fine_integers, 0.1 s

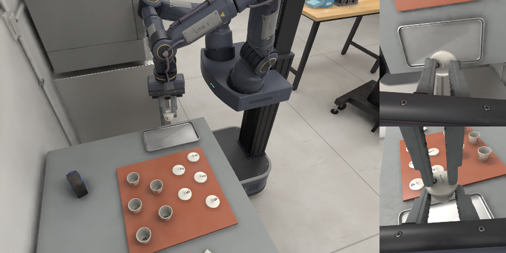R 445 300 115, 19 88 -44, 98 -21 0, 34. L 447 312 147, 0 1 -100, 98 -21 0, 18. Camera 579 951 684, -22 -69 -69, -95 31 0
44539,30023,11539,-17208,-13901,-10787,3406,44718,31173,14681,-24343,-19745,-77,1807

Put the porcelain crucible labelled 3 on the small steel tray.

44540,30020,11527,-17187,-13907,-10787,2993,44823,31679,15691,-24345,-19746,-84,1807
